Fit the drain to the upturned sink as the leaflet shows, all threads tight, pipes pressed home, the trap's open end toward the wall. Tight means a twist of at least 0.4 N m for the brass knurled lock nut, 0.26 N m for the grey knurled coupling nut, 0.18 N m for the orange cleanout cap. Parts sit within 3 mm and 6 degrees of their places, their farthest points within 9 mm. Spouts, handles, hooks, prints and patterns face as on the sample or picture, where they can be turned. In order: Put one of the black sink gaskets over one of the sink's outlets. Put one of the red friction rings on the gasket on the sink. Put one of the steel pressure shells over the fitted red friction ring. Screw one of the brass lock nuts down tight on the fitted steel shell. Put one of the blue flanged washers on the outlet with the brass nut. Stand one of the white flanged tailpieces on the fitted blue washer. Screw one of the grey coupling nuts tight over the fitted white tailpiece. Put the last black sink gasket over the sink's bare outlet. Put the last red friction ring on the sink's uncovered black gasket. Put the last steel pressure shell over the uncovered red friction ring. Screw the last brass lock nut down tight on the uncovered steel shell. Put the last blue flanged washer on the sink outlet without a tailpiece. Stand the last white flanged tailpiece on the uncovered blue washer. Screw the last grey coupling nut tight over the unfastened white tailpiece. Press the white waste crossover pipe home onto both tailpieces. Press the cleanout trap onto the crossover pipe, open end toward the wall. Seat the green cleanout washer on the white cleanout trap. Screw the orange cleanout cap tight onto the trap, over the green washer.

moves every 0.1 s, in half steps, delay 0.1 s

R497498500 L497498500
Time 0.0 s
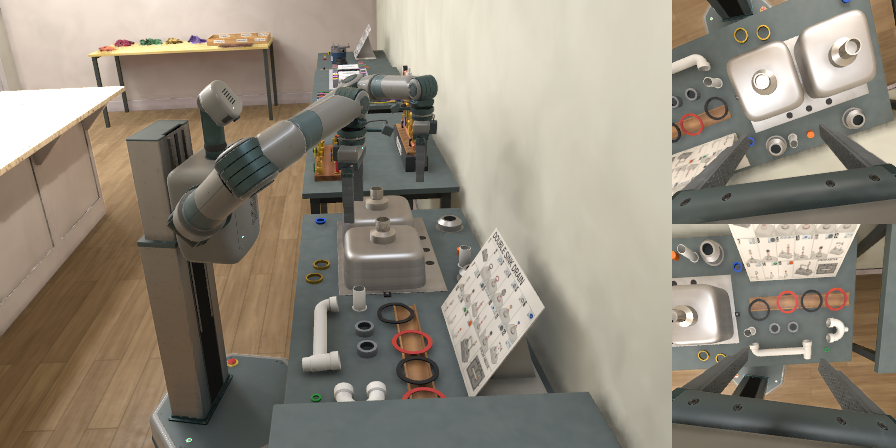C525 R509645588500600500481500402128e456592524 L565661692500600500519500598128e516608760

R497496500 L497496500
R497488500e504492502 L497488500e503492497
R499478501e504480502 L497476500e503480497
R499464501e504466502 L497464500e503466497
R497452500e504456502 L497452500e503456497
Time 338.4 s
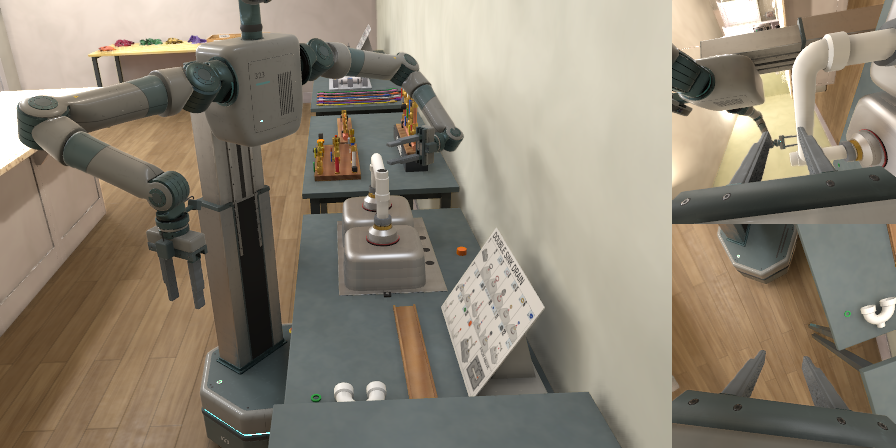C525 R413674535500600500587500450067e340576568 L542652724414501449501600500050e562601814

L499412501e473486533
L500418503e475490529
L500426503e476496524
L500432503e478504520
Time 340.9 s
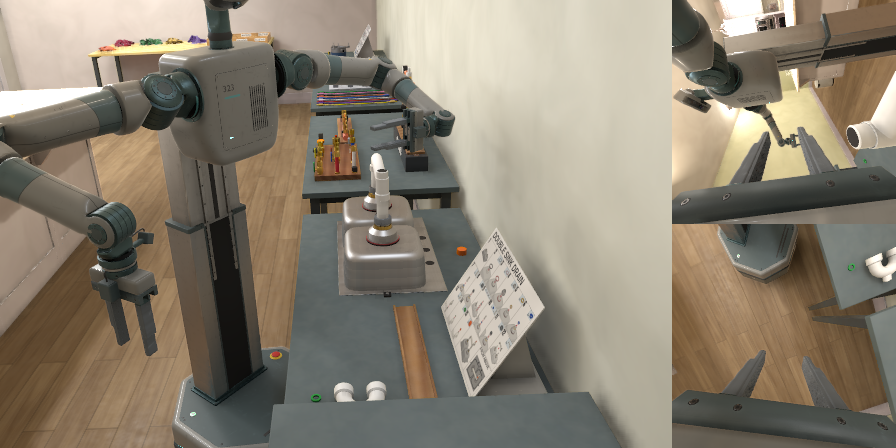C525 R396674491500600500587500450067e323577524 L525628680414500449501600500050e537597779

B523431500
B523430500
B524431500
B523433500
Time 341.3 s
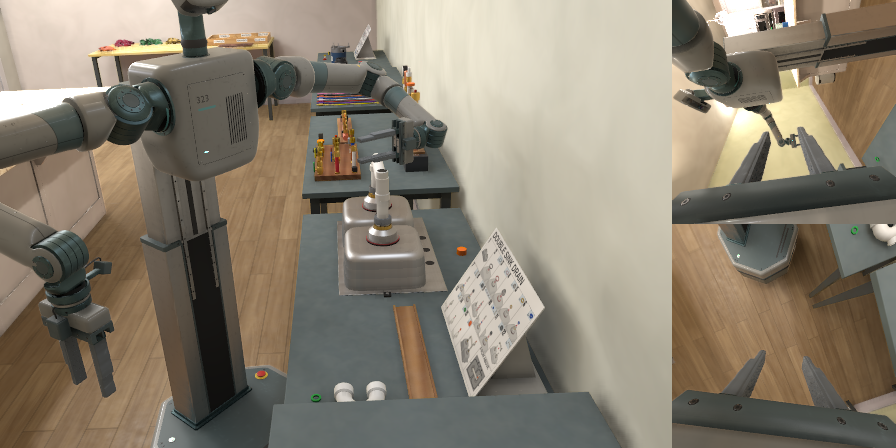C525 R385674461500600500587500450067e312576495 L514628651414500450501600500050e526597750

B522435500
B521437501
B521441501
B519446500
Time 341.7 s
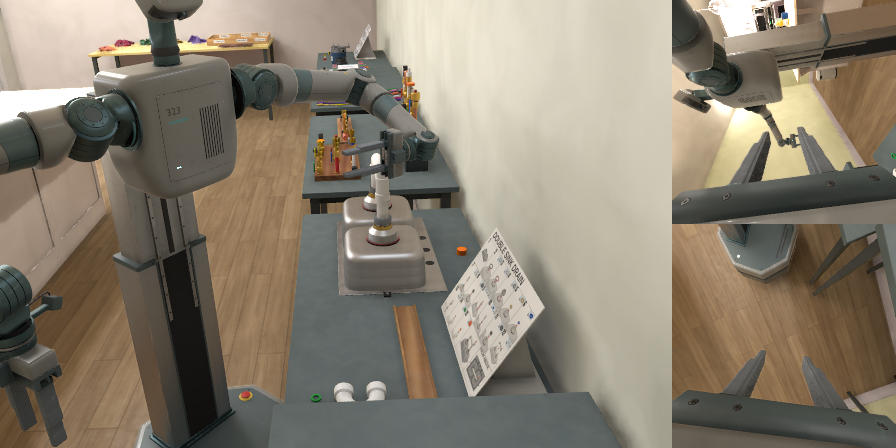C525 R374675433500600500587500450067e302576467 L503628623414500449501600500050e515597722

B517451499
B515456500
B513462501
B510469500
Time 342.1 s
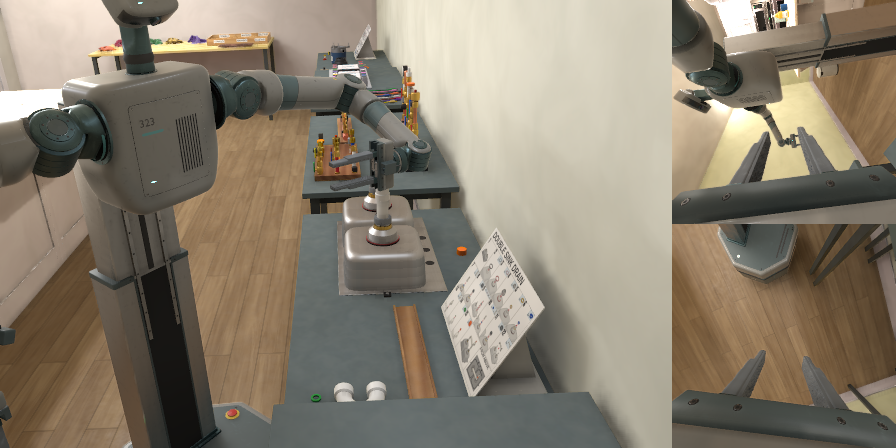C525 R366675412500600500587500450067e294576446 L495628601414501450501600500050e507597701

B508476500
B506484500
B503491500
hold
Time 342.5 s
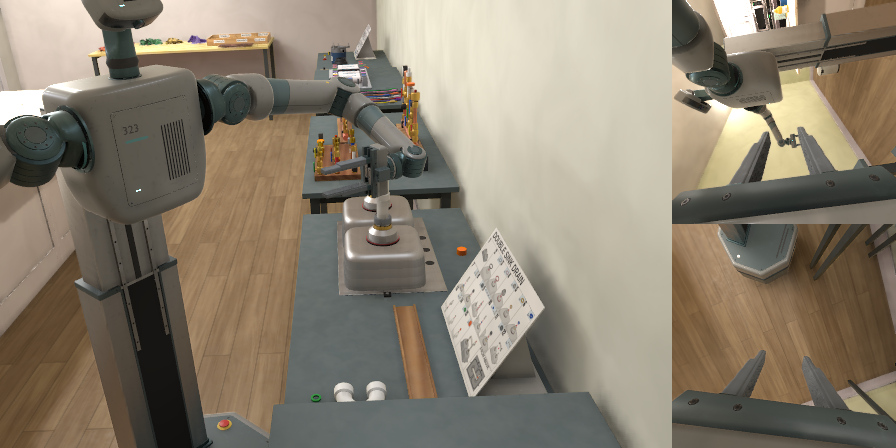C525 R362675401500600500587500451067e290576435 L491628591414501449501600500050e503597690

hold
hold
hold
hold
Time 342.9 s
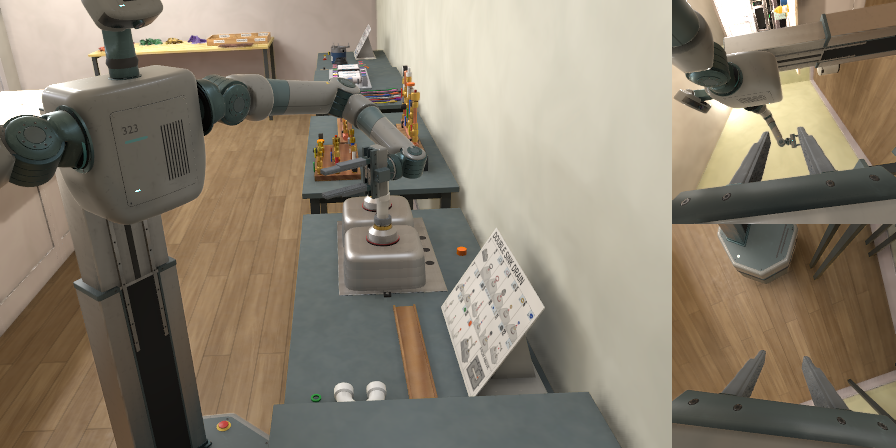C525 R362674401500600500587500451067e290576434 L491628591414500449501600500050e503597690

L496492493504504496500
L496488487507508490509
L495496477513516482500
L497514464518522475500
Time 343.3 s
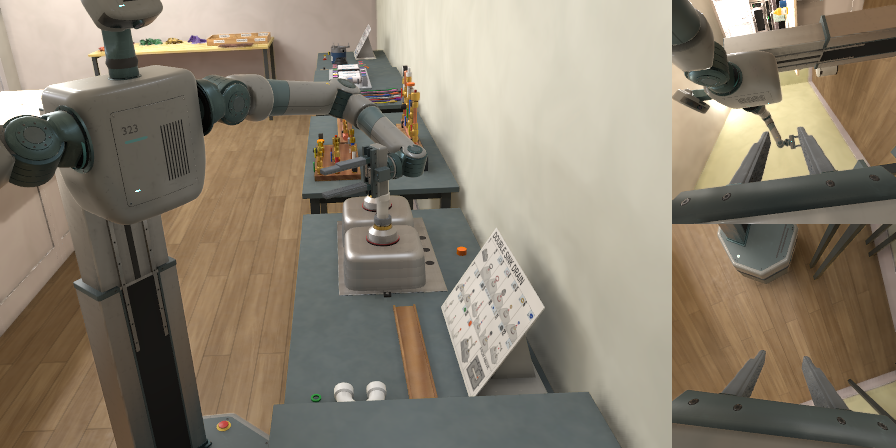C525 R362675401500600500587500450067e290577434 L491627590413503451502600501059e503598689

L498534450522526471500
L498550439525526469500
L499562431524526467500
L499570428525526466500
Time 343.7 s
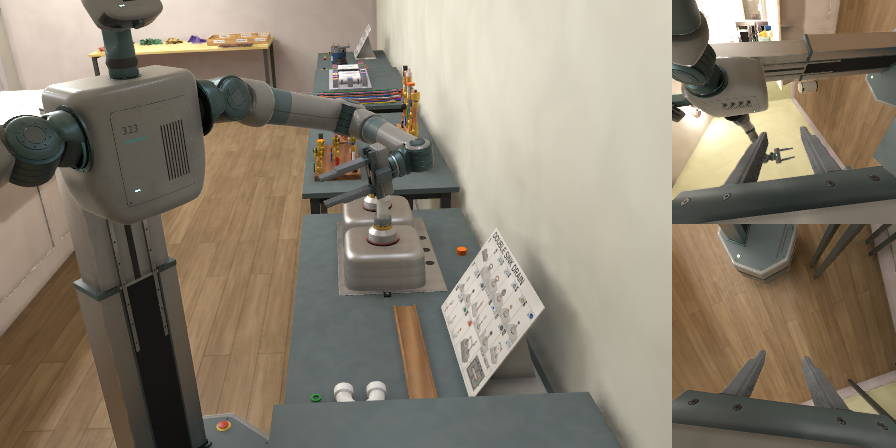C525 R362674401500600500587500450067e290577434 L490631583409521465518598512059e508612679

L500576426525526466500
L502582425525526466500
L503586424525526466500e547540365
L503590421524526464500e552510368
